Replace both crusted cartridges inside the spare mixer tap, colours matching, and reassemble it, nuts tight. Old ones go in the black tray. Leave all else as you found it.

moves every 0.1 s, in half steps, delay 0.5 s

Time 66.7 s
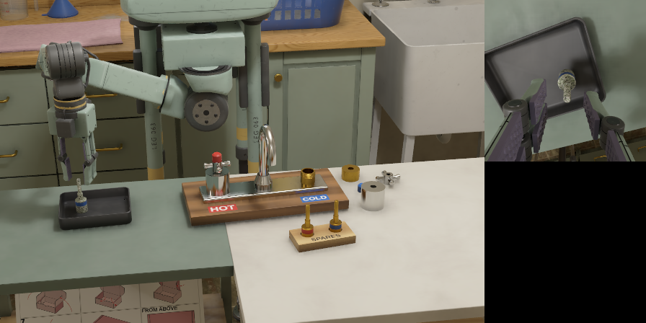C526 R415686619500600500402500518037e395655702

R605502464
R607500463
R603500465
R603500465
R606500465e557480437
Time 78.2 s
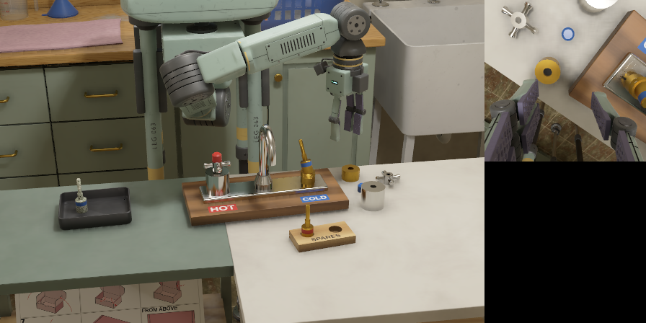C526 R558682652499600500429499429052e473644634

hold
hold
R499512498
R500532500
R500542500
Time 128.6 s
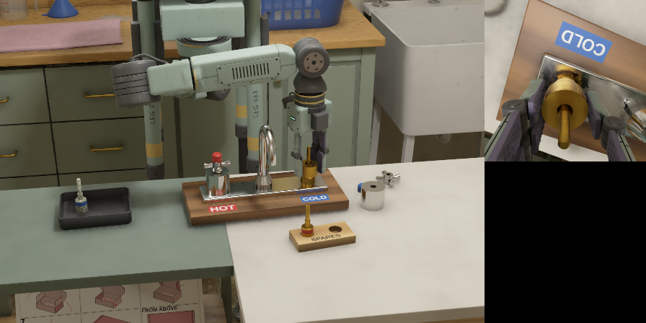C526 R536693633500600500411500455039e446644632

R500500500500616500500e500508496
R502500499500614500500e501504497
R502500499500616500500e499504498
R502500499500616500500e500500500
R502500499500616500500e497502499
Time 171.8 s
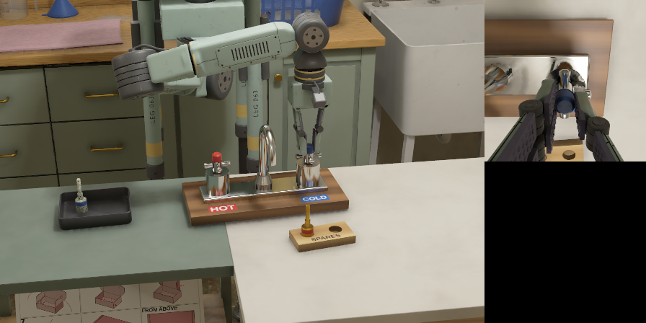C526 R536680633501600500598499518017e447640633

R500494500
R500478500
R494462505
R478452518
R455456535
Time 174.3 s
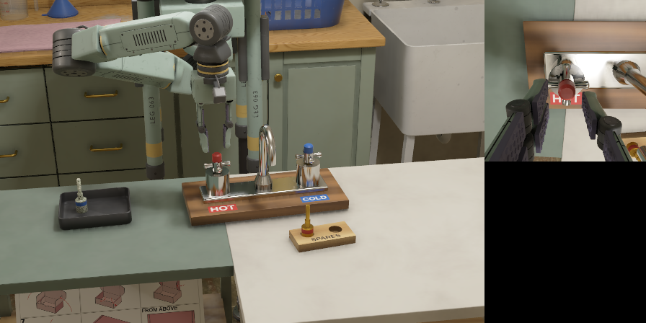C526 R486673624500600500598500518034e409637664

hold
R500504500
hold
hold
R502500499500500500475
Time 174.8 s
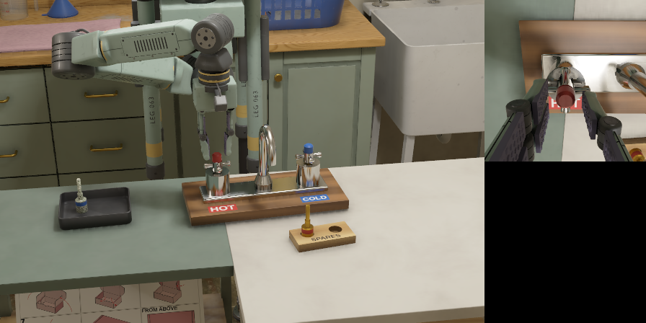C526 R487678624500600500598500518034e408640663

hold
R502502499
hold
hold
hold
hold
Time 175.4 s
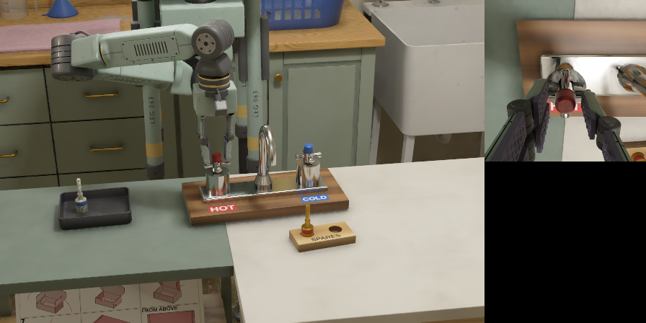C526 R487680624500600500598500518030e408640663

hold
hold
hold
R500496500
R500488500
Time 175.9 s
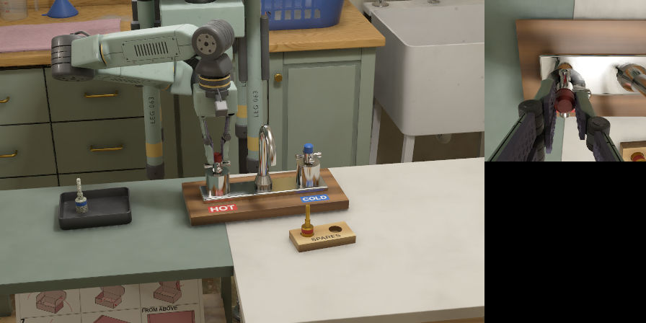C526 R487680624500600500598500518018e408640663

R499474498
R498460496
R493466477
R485474445
R476484418
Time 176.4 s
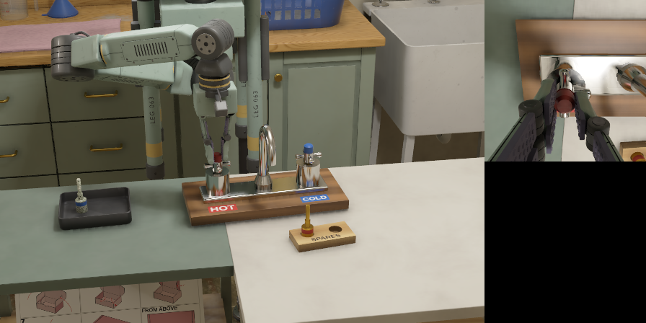C526 R487680624500600500598500518018e408641663

R472500406
R471518405
R472538406
R475560416e512520476
R480578431e506514486
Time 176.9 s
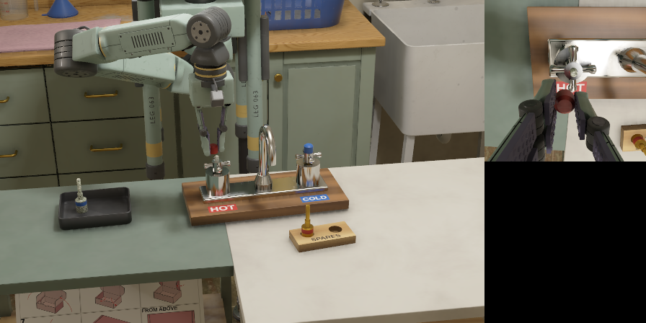C526 R485672617500600500598500518018e410637662

R487590453
R492602471
R496598484
R497582495
R499560498
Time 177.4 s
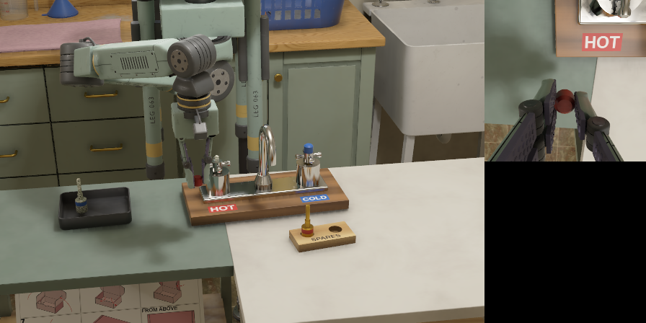C526 R477681594500600501598500518018e415641655

R500538500
R500520500
hold
hold
R500502500500500500540
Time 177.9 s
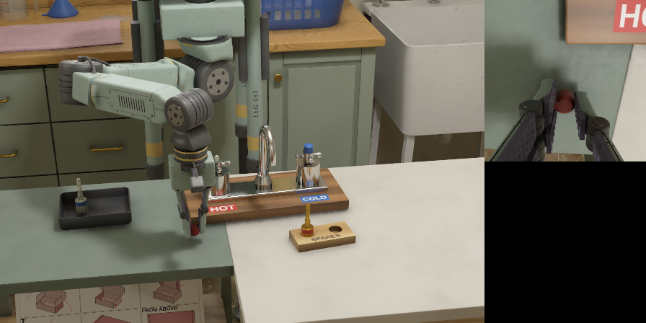C526 R476704588500600500598500518018e413650652

R500502500500500500540
R500502500500500500540
R500502500500500500540
R500502500501500502540
R500502500501500502540
R500502500500500500540
R500500500500500500540
R500498500500500500539
hold
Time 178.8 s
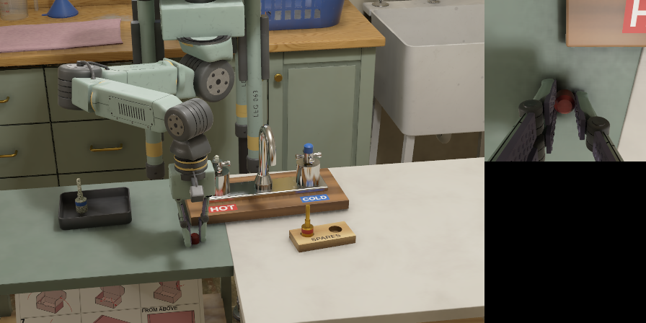C526 R476708588500600500598500518018e412653653

hold
hold
hold
hold
R500498500
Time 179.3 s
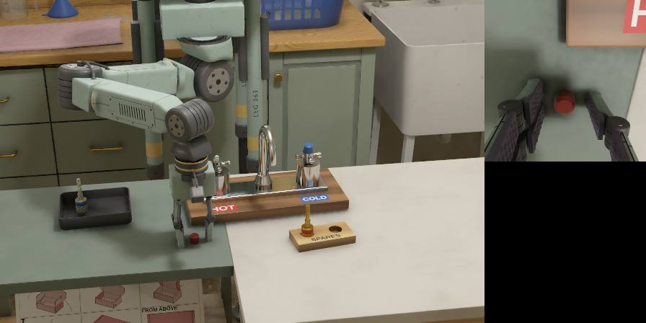C526 R476708588500600500598500518049e413653652

R500488500
R500470500
R501444502
R502424504
R504410512
R507404523
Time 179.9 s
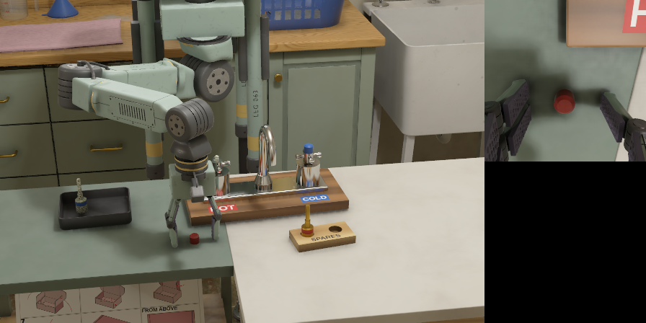C526 R476708588500600500598500518070e413653652

R512408541
R516420557
R523436576
R526454590
R527478596
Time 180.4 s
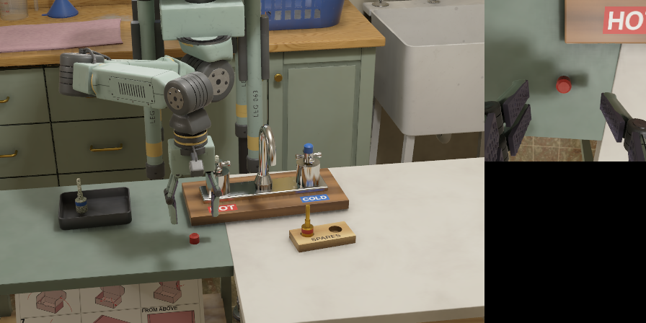C526 R476692589500600500598500518070e414645653

R527494596
R525512584
R521530566
R511552539e486526503
R503562514
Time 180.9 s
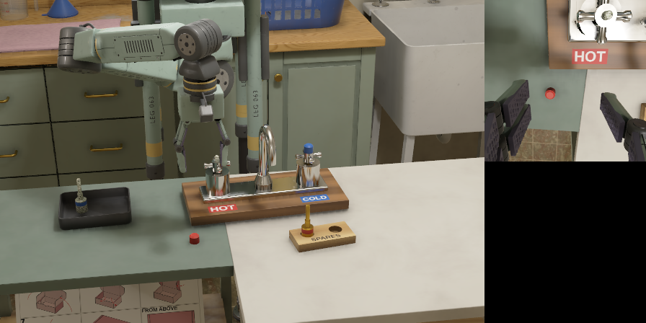C526 R481673605500600499598500518070e413634660

R500554500
R500536500
R500516500
R500506500
hold
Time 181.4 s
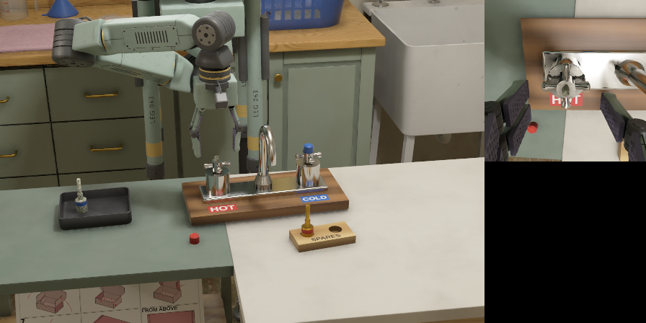C526 R487678624499600499598501518070e409634666

hold
R500500500500500500474
hold
hold
hold
